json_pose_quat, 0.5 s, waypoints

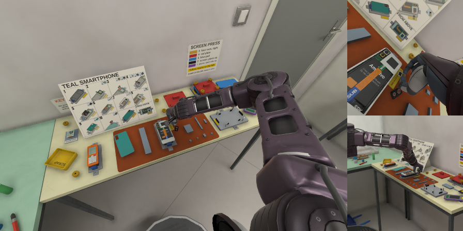R 553 -175 19, 0 -1 -100, 99 13 0, 3, tips 15 26 91, 16 47 92, 5 38 53, -9 35 47, -18 35 43. Base. Head -20 49. Camera 125 -29 585, 62 -23 -75, -34 -94 0
{"arm": {"position": [0.553, -0.175, 0.019], "rotation": [0.001, 0.659, 0.752, -0.003], "gripper": 0.003, "thumb": [0.015, 0.026, 0.091], "index": [0.016, 0.047, 0.092], "middle": [0.005, 0.038, 0.053], "ring": [-0.009, 0.035, 0.047], "little": [-0.018, 0.035, 0.043]}, "base": [0.000, 0.000, 0.000], "head": [-0.352, 0.849]}

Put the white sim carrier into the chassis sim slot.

{"arm": {"position": [0.554, -0.170, 0.020], "rotation": [-0.014, 0.679, 0.734, 0.001], "gripper": 0.000, "thumb": [0.015, 0.032, 0.088], "index": [0.016, 0.042, 0.089], "ring": [-0.009, 0.036, 0.047], "little": [-0.018, 0.035, 0.042]}}
